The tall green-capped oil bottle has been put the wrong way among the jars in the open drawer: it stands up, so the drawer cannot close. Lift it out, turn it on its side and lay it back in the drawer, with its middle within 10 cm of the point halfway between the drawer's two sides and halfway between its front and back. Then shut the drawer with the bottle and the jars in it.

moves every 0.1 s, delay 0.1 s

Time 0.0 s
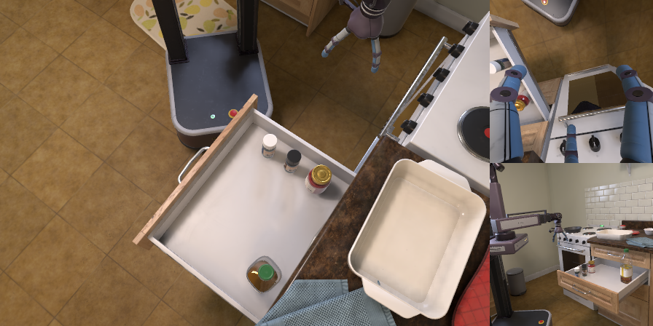C571 R572710408500600500599500516142t500418647i571541647m429541647e552649422

hold
R498500498500502499500
R496500496501504498500
R490500490502510495500
R484499483504517491500
R477498474506525488500
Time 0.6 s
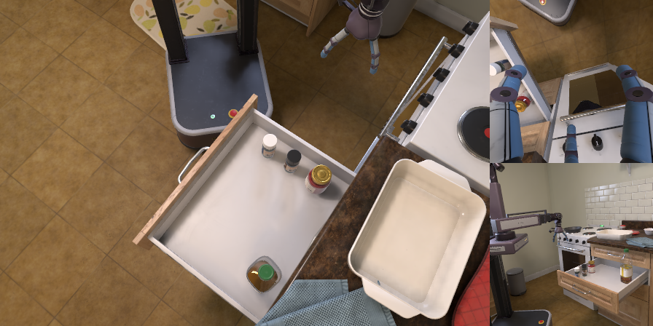C571 R571710406503600501599497510142t500418647i571541647m429541647e547649419

R473496466507531485500
R471494460507534484500
R470492455507536483500
R470490451507536483500
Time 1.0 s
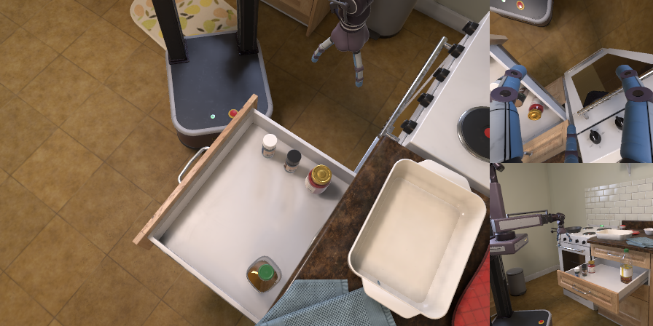C571 R564709397518598505597483481142t500418647i571541647m429541647e535649411

R470489448507536483500
R469488444507536483500
R468486441507536483500
R465485437507536483500
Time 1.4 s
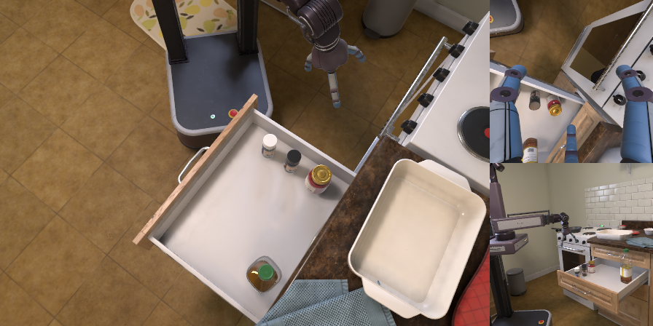C571 R555706381538593502577470443142t500418647i571541647m429541647e518649400

R464483435506535483500
R462482433506534483500
R461482433505533483500
R460482434505531483500
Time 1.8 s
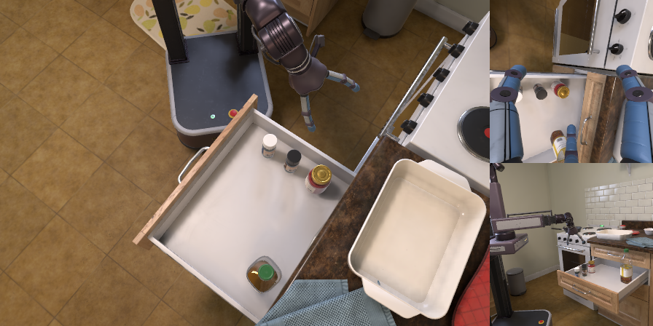C571 R543699357555583489537464414142t500418647i571541647m429541647e498648386

R459481435505530483500
R458481435504529483500
R456481436504528483500
R455481437504526483500
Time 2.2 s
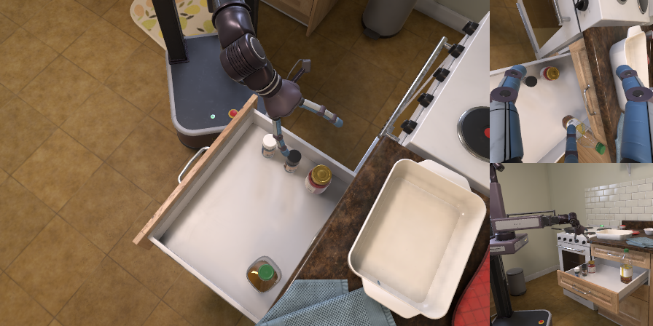C571 R531694338563574475504465406142t500418647i571541647m429541647e487648377

R454481438504525483500
R453480439504524483500
R452480440503524483500
R450480441503523483500
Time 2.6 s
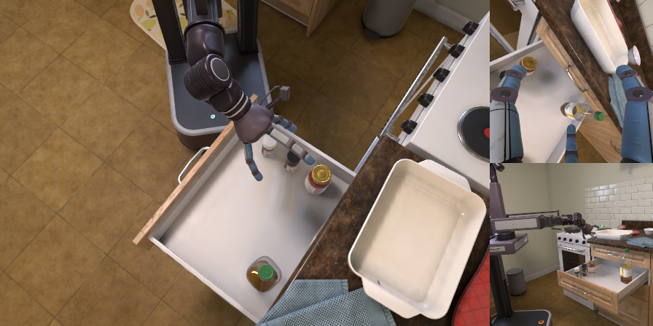C571 R515686314567562458467474409142t500418647i571541647m429541647e471648364

R449480442503522483500
R449480444503521483500
R449480446502520483500
R452482451502518484500
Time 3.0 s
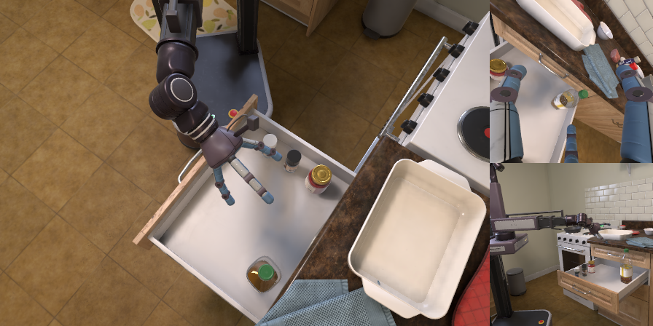C571 R499680295566551444442486420142t500418647i571541647m429541647e458648353

R457484458501515486500
R467488468501512489500
R477492478500508492500
R487495487500505495500
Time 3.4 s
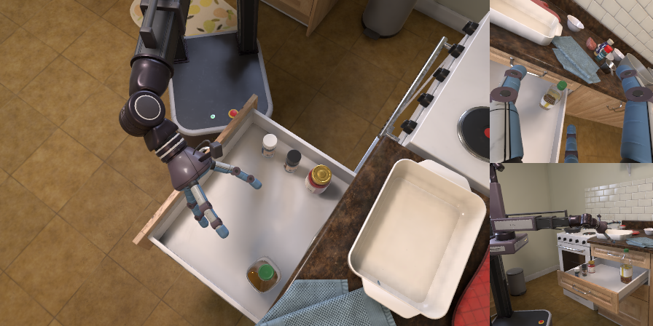C571 R485675281563542435428498430142t500418647i571541647m429541647e449648346

hold
hold
hold
hold
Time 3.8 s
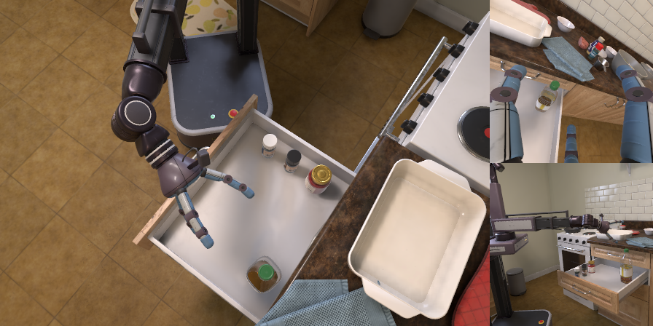C571 R483674279562540432426500432142t500418647i571541647m429541647e448649345

R500500500
R500502500
R500506500e500505500
R500511500e500510500
R500517500e500517500
R500521500e500521500
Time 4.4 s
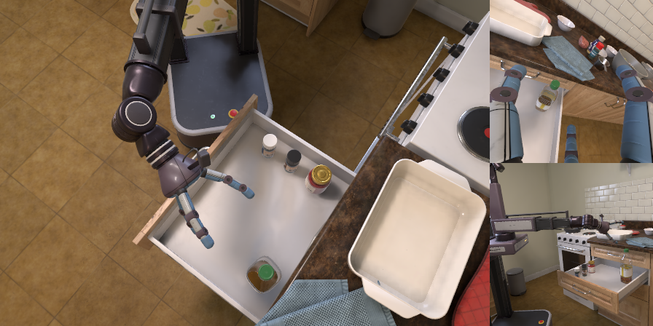C571 R483676279562541433426500432142t500418647i571541647m429541647e448652345

R500526500e500525500
R500531500e501528499
R500535500e501530499
R500536500e501530499
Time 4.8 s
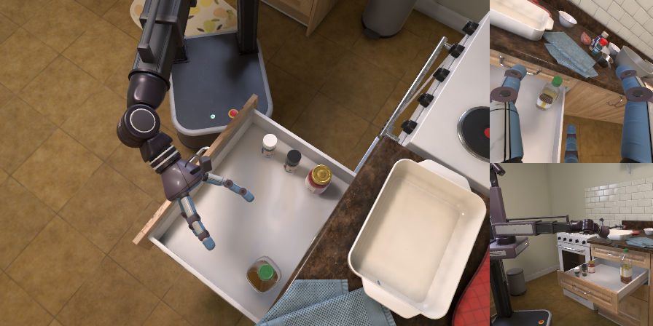C571 R483683279562541433426500432142t500418647i571541647m429541647e448658345

R500535500e501530499
R500535500e501530499
R500533500e500530499
R500534500e500530499
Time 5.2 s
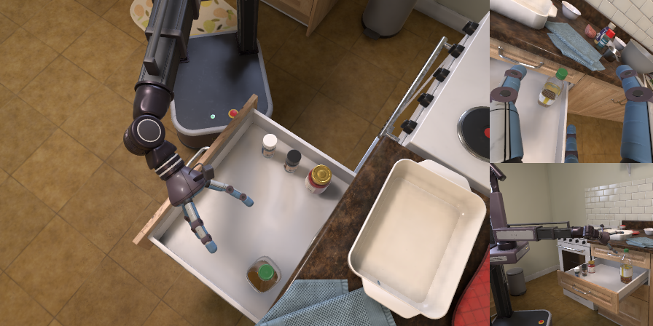C571 R483695279561542433426500432142t500418647i571541647m429541647e448670345

R500534500e500530499
R500534500e500530499
R500533500e500530500
R500533500e500530500
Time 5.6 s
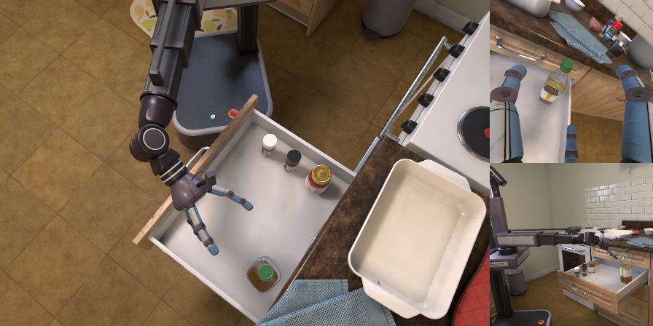C571 R483705279561542433426500432142t500418647i571541647m429541647e448680345

R500533500e500530500
R500532500e500530500
R500532500e500530500
R500532500e500530500
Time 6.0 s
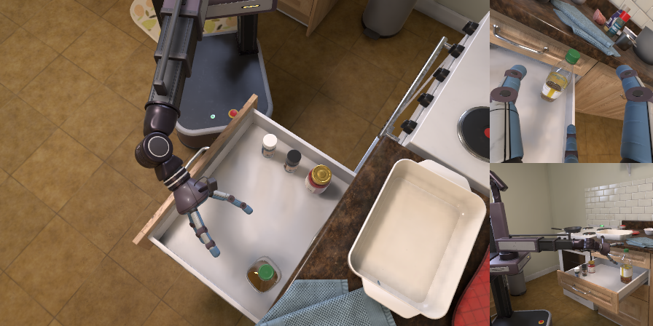C571 R483714279561542433426500432142t500418647i571541647m429541647e448688345

R499533500e500530500
R499534500e500530499
R500534500e500530499
R500533500e500530499
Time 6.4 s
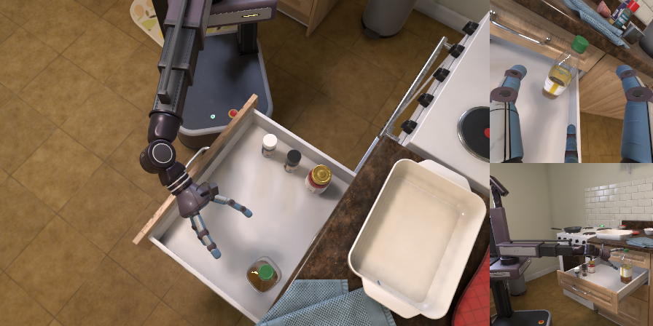C571 R483725279561542433426500432142t500418647i571541647m429541647e448700345

R500533500e501530500
R500533500e500530500
R500533500e500530500
R500533500e500530500
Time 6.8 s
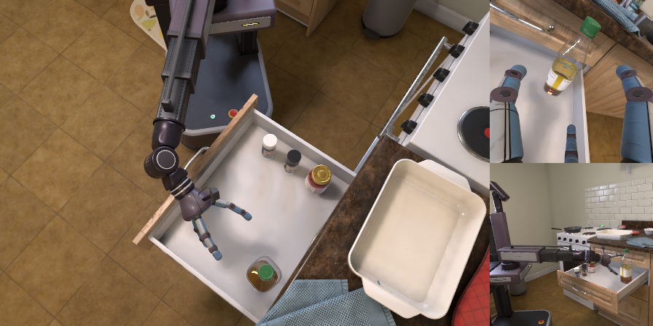C571 R483735279561542433426500432142t500418647i571541647m429541647e448710345

R500533500e501530499
R500533500e500530500
R500532500e500530500
R500530500e500530500
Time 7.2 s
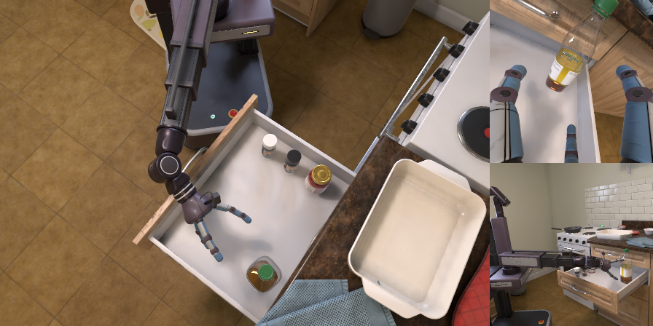C571 R483745279561542433426500432142t500418647i571541647m429541647e448720345

R500526500e499529501
R500520500e499523501
R500514500e500516500
R500508500
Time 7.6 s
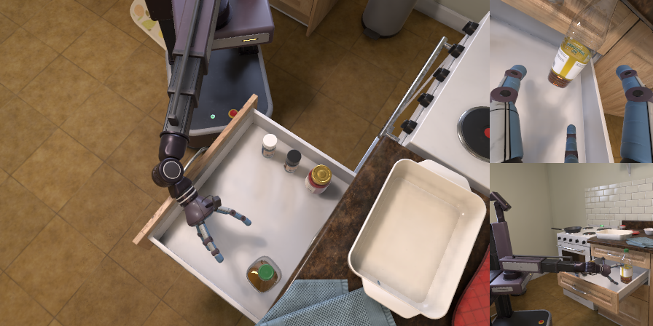C571 R483752279562541433426500432142t500418647i571541647m429541647e448727345

hold
hold
hold
R504500496
R509500490
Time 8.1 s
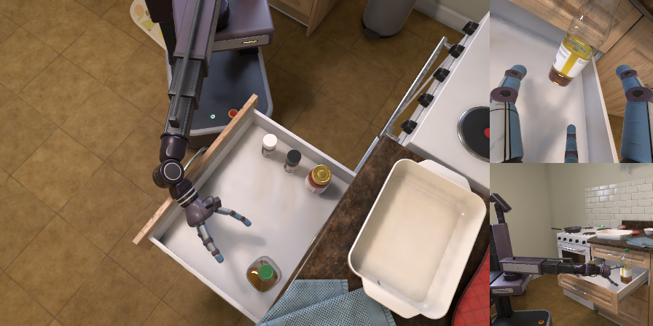C571 R483754279562541433426500432142t500418647i571541647m429541647e448729345

R518500481
R525500472
R531500466
R534500462
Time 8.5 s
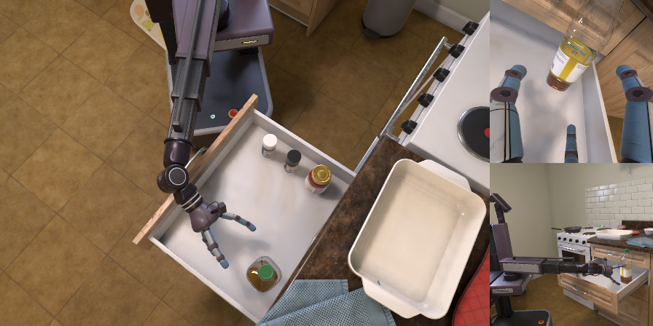C571 R488754273562541433426500432142t500418647i571541647m429541647e454729338

R534500463
R532500465
R527500471
R522500476t500503500i498499500m502499500
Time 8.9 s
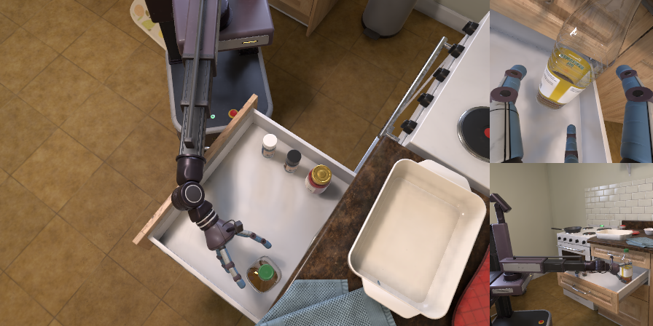C571 R499754261562541433426500432142t500418647i571541647m429541647e463729326

R515500483t500505500i496498500m504498500
R511500489i496498500m504498500
R506500494t500504500i496498500m504498500
Rt500506502i492495503m508495503
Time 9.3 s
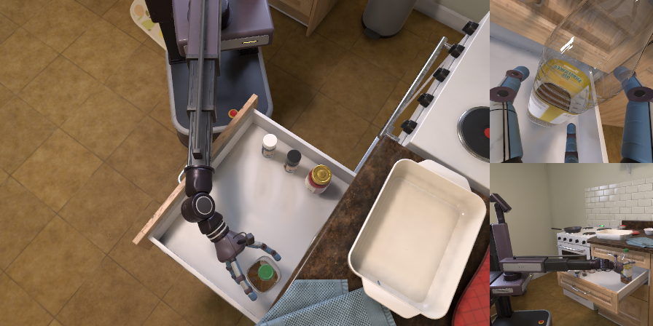C571 R504754256562541433426500432139t500423647i567539647m433539647e466729322

Rt500500499i499499500m501499500
Rt500502501i495497501m505497501
Rt500510502i485492502m515492502
Rt500501501i500500499m500500499
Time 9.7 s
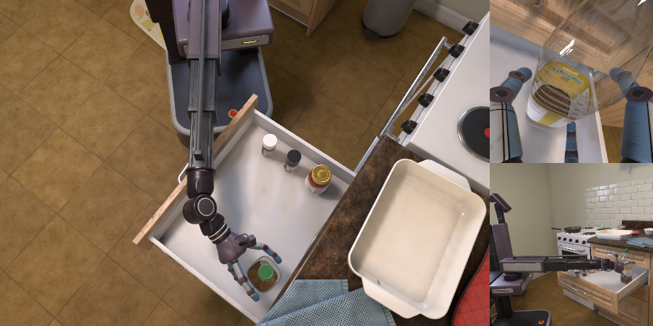C571 R505754255562541433426500432127t500426647i561535648m439535648e467729321

Rt500501499i502501498m498501498
Rt500499497i504502497m496502497
Rt500502498
Rt500505499i497498499m503498499
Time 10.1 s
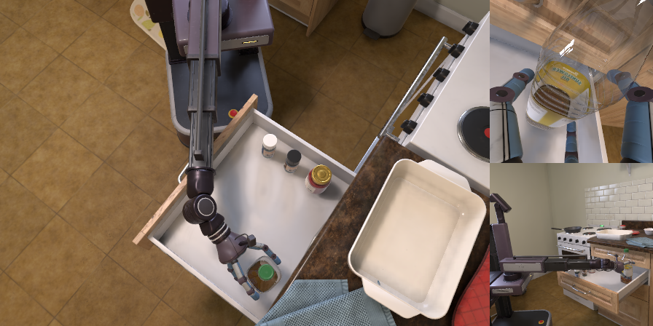C571 R505754255562541433426500432121t500430647i559534647m441534647e467729321

Rt500507500i496498500m504498500
Rt500505500i495497500m504497500
Rt500503500i495497500m505497500
Rt500497500i496497500m504497500
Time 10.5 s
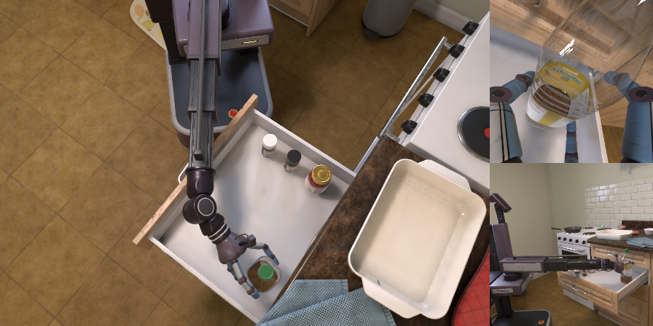C571 R505754255562541433426500432109t500436646i553531646m446531646e467729322

Ri495497500m505498500
Ri495497500m505497500
Ri495498500m505498500
Ri495497500m505497500
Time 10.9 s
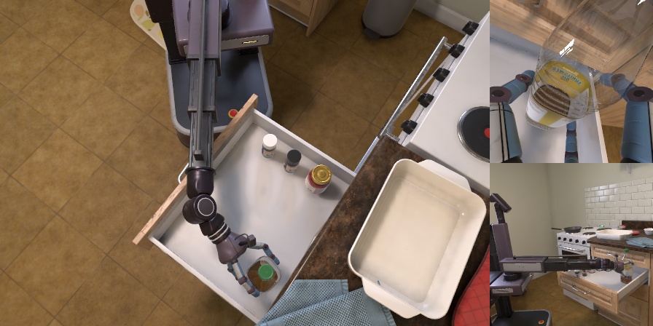C571 R505754255562541433426500432103t500433646i549528646m452528646e467729321

Ri501500500m505497500
Ri501500500
Rt500508500i496497500m504498500
Rt500519500i482489498m516490498
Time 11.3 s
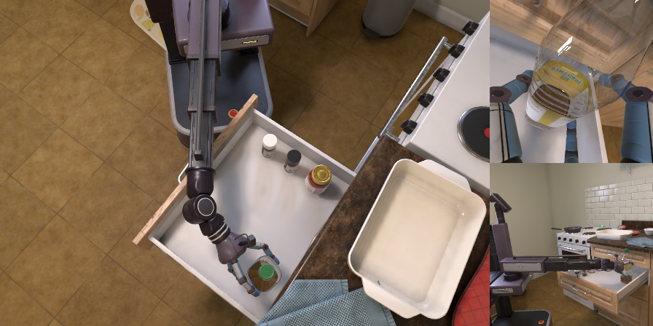C571 R505754255562541433426500432100t500433646i548528646m455526646e466729321

Rt500530499i468481493m530482493
Rt500537495i460476486m538476486
Rt500538495i469476488m531477488
Rt500545491i475474487m525474487
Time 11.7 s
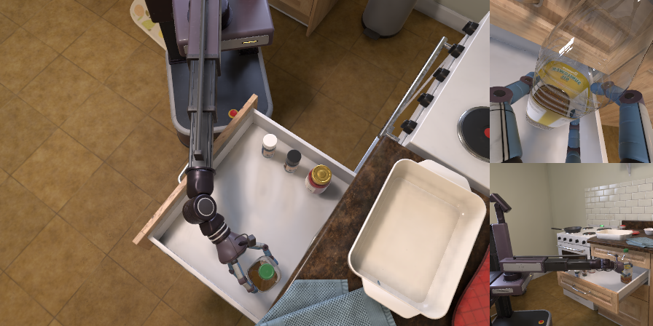C571 R505754255562541433426500432072t500439646i527525644m474524644e467729321

Rt500542492i481473489m519473489
Ri482472489m518472489
hold
Ri484471489m516471489
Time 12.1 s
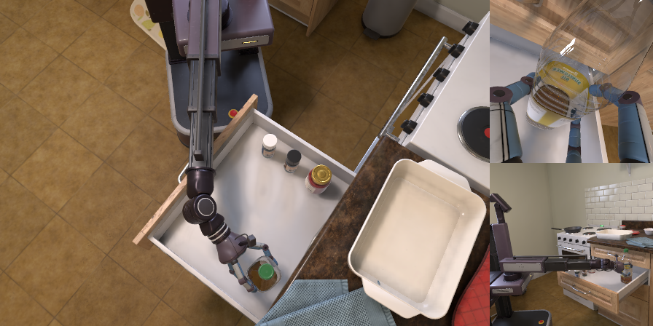C571 R505754255562541433426500432072t500440646i527524645m474524644e467729321

hold
R499499502i485471490m514471490
R497497505499500499500
R494494510498500498500i486471490m513470490
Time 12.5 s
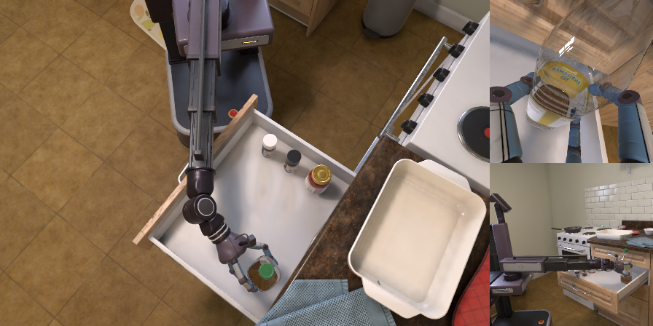C571 R505754256562541433426500432072t500439646i527523645m474523645e466729322

R491491515497500497500t500542493i488471491m512470490
R489489517496500496500
R489488518496500496500i490470491m512470490
R491490515496500497500
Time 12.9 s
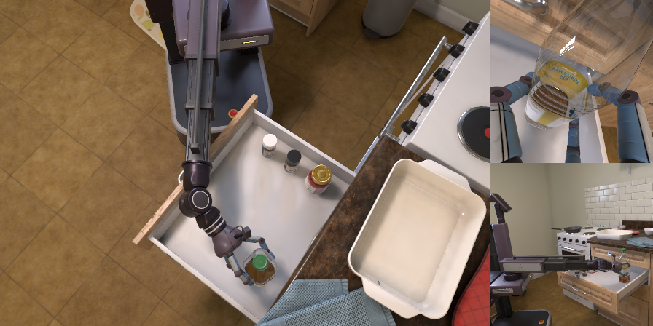C571 R502752260563536431426500432072t500438646i526523645m473522645e464729326

R493493511i492470491m510470490
R496496506499500499500
hold
R499498501500500499500
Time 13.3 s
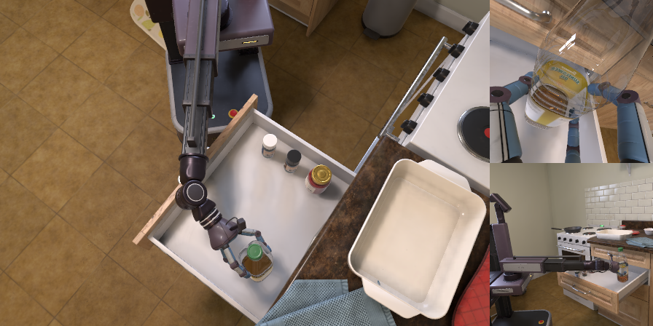C571 R500750263564533430426500432072t500437646i527522645m473521645e461729331

Rt500543493i493470491
hold
hold
R500498500
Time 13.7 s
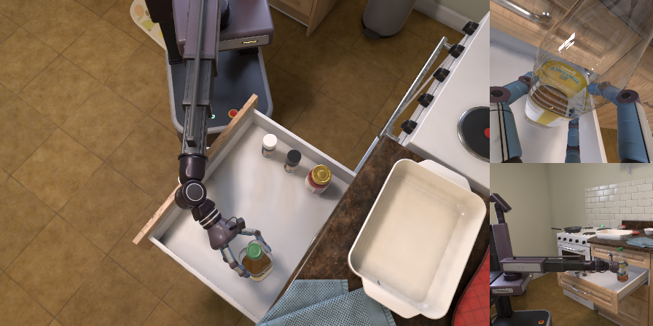C571 R500749263564532430426500432072t500437646i527521645m473521645e461729331

R500492500e500493500
R500484500e500484500
R500474501e500477501
R500466501e500472501
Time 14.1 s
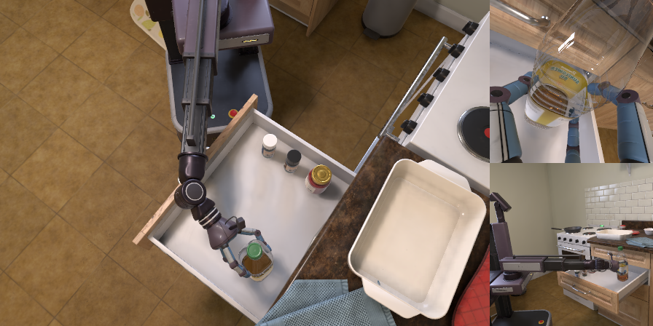C571 R500747263564533430426500432072t500437645i527521645m473521645e461728331

R500463501e499470502
R500463500e499470501
R500466500e500470500
R500466500e500470500
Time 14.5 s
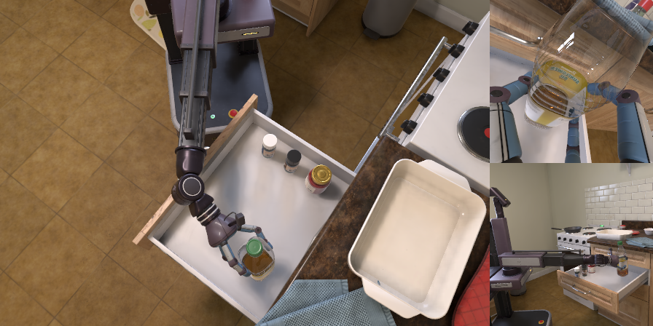C571 R500736263564531430426500432072t500437645i527521645m473521645e461718331

R500468500e500470500
R500471500e501470499
R500479500e501476499
hold
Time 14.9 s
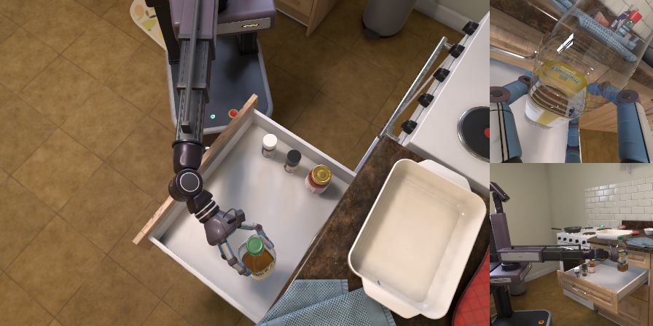C571 R500725263564532430426500432072t500437645i527521645m473521645e461706331

hold
hold
hold
hold
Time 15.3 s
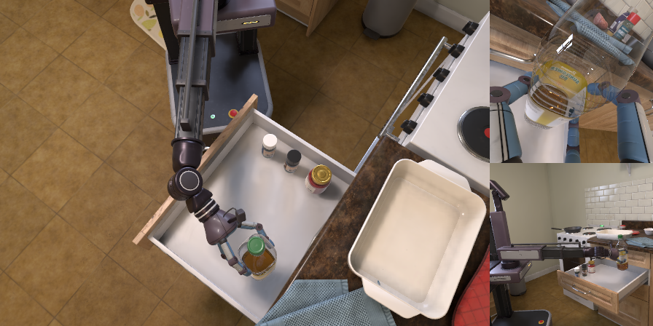C571 R500725263564533430426500432072t500437645i527521645m473521645e461704331

R501501502499499502500
R503502504497497505500
R506505507493493511500
R509508510490490517500
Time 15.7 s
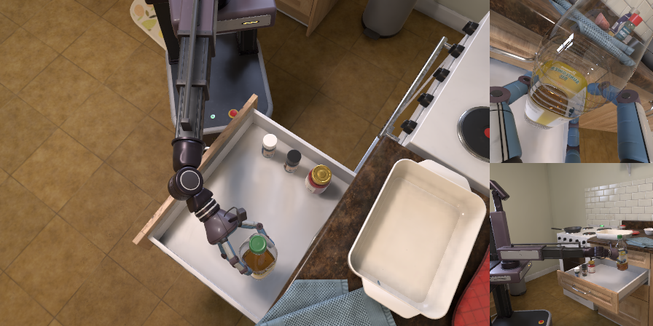C571 R501725264564534431428494430072t500437645i527521645m473521645e462704331

R512512514486485524500
R514515517483482529500
R516517520480478533500
R516518521479476534500
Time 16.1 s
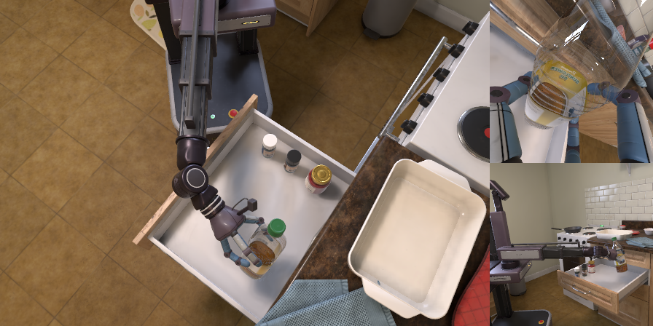C571 R504729268565540435444467424072t500437645i527521645m473520645e464704333

R516519522478474535500
R514519522478473534500
R513519522478472534500
R512519522479472533500i494471491
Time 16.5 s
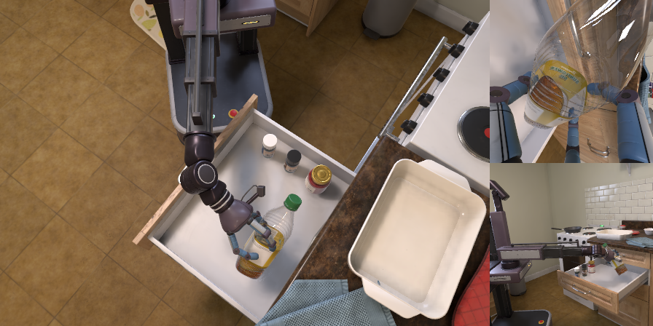C571 R509735275565550443486434426072t500436645i527521645m473520645e468704335

R511519522479471532500
R510519522479470532500
R508519522480469531500
R508519522480468531500
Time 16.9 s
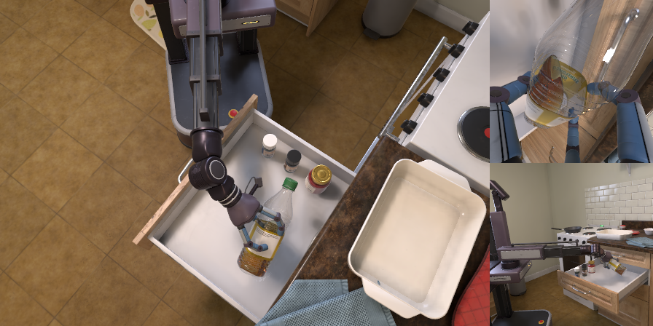C571 R513742283562561451534422447072t500436645i528520645m473520645e472704338

R507518522481467530500
R506517522481466529500
R504517522482465528500
R504517522482464528500
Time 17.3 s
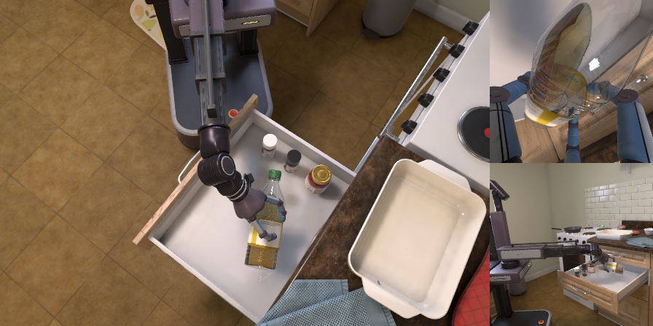C571 R515749291556572459575435489072t500436645i528520645m474520645e478704341

R503516522483463527500
R502516521483462527500
R501515521484462526500
R500514521485461525500
